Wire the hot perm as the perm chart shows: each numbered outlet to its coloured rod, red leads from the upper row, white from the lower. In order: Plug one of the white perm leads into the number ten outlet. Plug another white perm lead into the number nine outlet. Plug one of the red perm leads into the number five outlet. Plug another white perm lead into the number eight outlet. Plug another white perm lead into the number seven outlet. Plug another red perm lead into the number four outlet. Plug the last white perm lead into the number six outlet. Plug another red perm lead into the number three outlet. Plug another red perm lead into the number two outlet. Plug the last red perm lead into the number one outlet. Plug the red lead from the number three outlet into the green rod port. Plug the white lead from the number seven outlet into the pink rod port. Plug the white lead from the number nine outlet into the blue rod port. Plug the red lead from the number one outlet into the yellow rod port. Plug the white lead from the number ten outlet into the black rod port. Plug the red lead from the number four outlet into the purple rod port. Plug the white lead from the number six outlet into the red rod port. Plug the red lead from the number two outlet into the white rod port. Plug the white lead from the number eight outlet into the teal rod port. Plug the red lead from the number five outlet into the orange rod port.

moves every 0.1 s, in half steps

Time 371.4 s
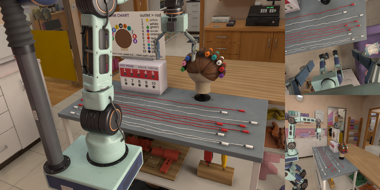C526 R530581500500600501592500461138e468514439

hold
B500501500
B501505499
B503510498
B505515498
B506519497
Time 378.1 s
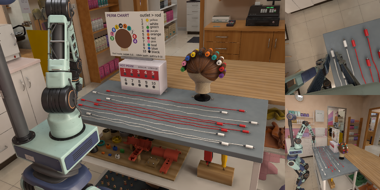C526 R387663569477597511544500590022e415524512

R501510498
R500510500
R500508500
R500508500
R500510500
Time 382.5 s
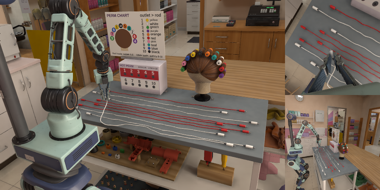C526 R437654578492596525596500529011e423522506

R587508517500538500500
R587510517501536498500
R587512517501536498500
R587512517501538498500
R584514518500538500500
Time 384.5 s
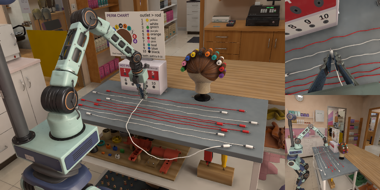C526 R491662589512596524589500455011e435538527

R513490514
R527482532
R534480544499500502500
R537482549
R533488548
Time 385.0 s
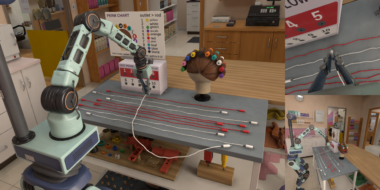C526 R497658598511597523589500455011e437542531

R526494542502500499500
R518498534
R514498526
R507500514
hold
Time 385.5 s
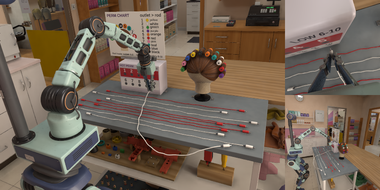C526 R502657606512596524589500455011e440548535

hold
hold
hold
R503500505
R506500510
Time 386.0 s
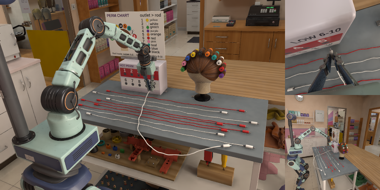C526 R502657606512596524589500455011e440548535

R506500510
R506500510
R505500512
R505500512
R507500512
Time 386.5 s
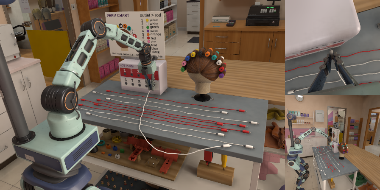C526 R504657609512596523589500455011e441551536

R509498515502500499500
R509498519
R511496521505500497500
hold
hold
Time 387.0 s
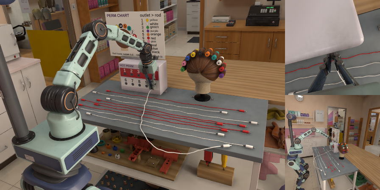C526 R505657611512596524589500455012e442553537

hold
hold
R504498507502500499500
R501500502500500500510
hold
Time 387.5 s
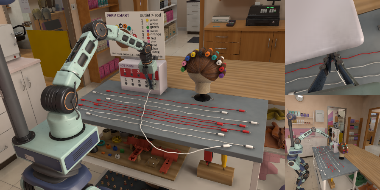C526 R505657611512597523589500455013e442553537

hold
hold
hold
hold
R494472490500498500500
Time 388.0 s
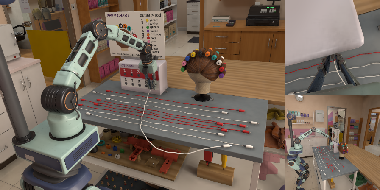C526 R505657611512597523590500455022e442553537

R485444479500492500500
R469434469500480500500
R452444461500468500500
R439462457500464500500
R429476456498462501500e472450456
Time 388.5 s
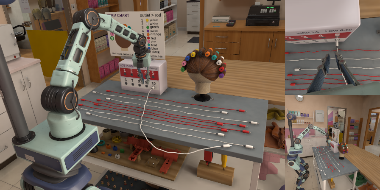C526 R493643601506596527598500478022e438538526

R422488457498462501500
R420496458498462501500
R419500460499462502500
R419504462499462502500
R419506460498462499500
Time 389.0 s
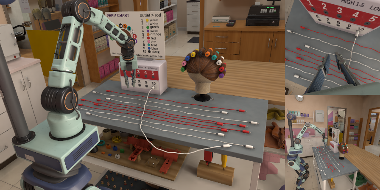C526 R471643590497596527599500515022e432527514

R419508460498462499500
R419510462499462502500
R421512463499464502500
R418514464498462501500
R418514464498462501500
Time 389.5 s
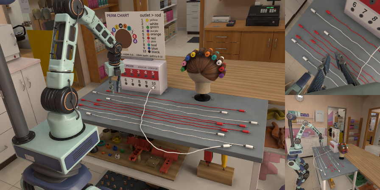C526 R450645580489597524589499546022e427522505

R418516464499462502500
R420518465499464502500
R418520464498462501500
R418522464500462500500
R420526465500462500500
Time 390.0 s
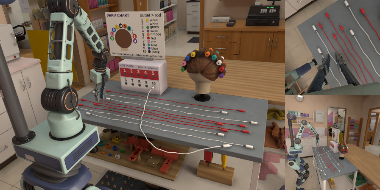C526 R426652570481597517565499576022e424520501

R424530466499464502500
R435532472499468502500
R448532478499474502500
R465532485499484502500
R482528491
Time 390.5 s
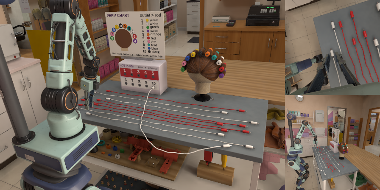C526 R412660564477597512545500589022e424521505

R492514498
R498504499500500500500
hold
hold
hold
R501514498e497506512
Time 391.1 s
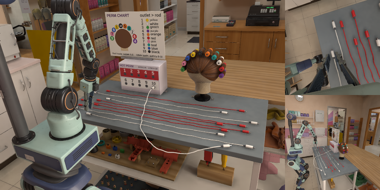C526 R411662563477597512545500589022e424522506

R501526498
R500528500
R501524498
R501520498
R500518500
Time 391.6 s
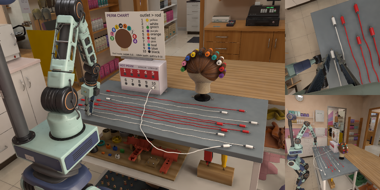C526 R411668563477597512545500589022e426525512

R500514500
R500508500
R500504500
hold
R500504500500500500490
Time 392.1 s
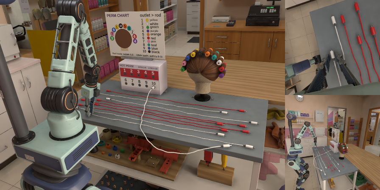C526 R411670563477597512545500589022e427526513

R500504500500500500490
R500504500498500499490
R498502499498500499487
hold
hold
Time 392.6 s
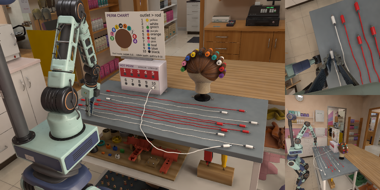C526 R412670563477597512545500589012e426526513

hold
hold
R504478501500506500500
R511454505500514500500
R522444510500522500500
R531452516500532500500
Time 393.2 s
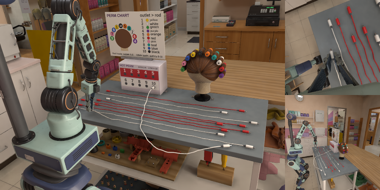C526 R413664564478597514552500586012e423522507

R542460521500536500500
R549470525500536500500
R555478527498538499500
R557486527498536499500
R556492529500536500500
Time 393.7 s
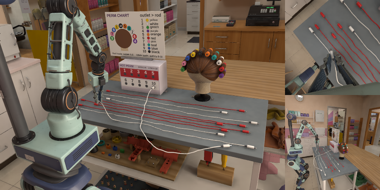C526 R426655570483597520577500563012e422520503

R559498528501538498500
R557500527501536498500
R558502530500536500500
R559506528500536500500
R557508527501538498500
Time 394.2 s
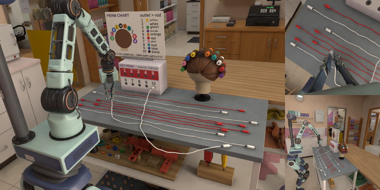C526 R442654578491597524594501533012e424523508

R557508527501538498500
R557510527501536498500
R557512527501536498500
R557512527501538498500
R557512527500538500500
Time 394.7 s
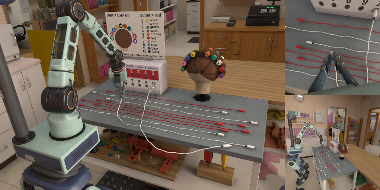C526 R459657586501597525600500494012e425528517

R555514527500536500500
R555514525501536498500
R552514524501534498500
R546514522501530498500
R541512519501524498500
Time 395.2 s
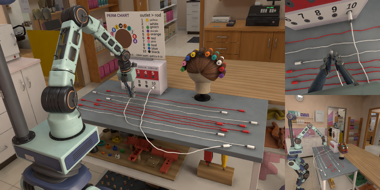C526 R474661593509597523593500462012e426535527

R533508515501516498500e500520523
R526506513502508501500e502516517
Re504508507
R504502501
R502498501501500498500
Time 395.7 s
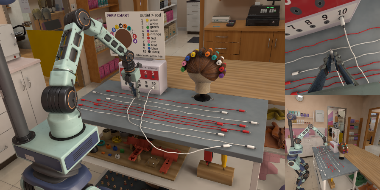C526 R479662596511597523589500455012e426539530

hold
hold
hold
hold
R513490514
R527482530
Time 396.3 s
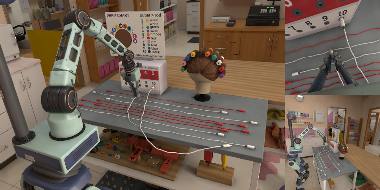C526 R480662596512597523589500455012e426539531

R535480540
R535484547
R531488546
R526494542
R518498534
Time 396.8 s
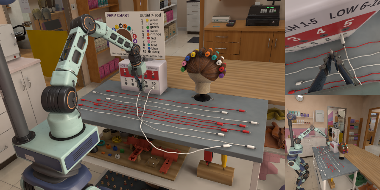C526 R489657609512597523589500455012e430546537

R514500526
R511500521
R510500517
R509500515
R507500514
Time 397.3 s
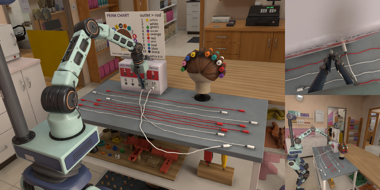C526 R492657614512597523589500455012e433551540

R507500514502500501500
R508498517
R509498519505500497500
R511498521
hold
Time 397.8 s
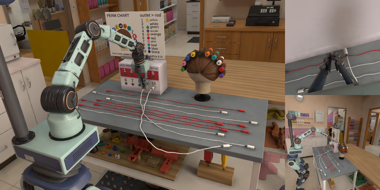C526 R493657617511597523589500455012e434553541

hold
hold
R504500507502500499500
R501500502500500500510
hold
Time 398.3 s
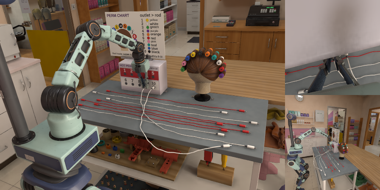C526 R493657618511597523589500455014e434554541

R501502498
hold
hold
hold
R494472492500498500500
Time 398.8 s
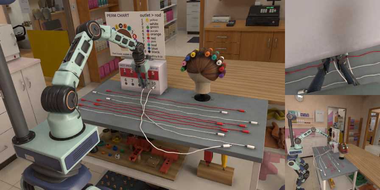C526 R493657617511597523589500455022e434553541

R486444484500494500500
R467434477500480500500
R446446477498468499500
R430460482498464499500
R419476485500462500500
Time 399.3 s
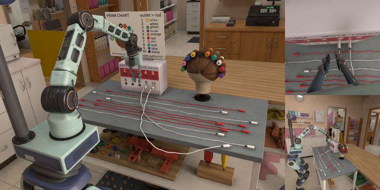C526 R480643612506597525598500478022e429540531

R416490488499462502500e474470474
R413496494499462502500e474478481
R410502497498462501500e480480482
R412504495498462499500e485484486
R414506498500462500500e485488488
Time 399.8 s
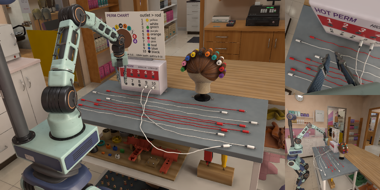C526 R456643610497597525599499515022e423533525

R412510497499462502500
R411510499499464502500
R411512499499462502500
R413514500500462500500
R413516500500462500500
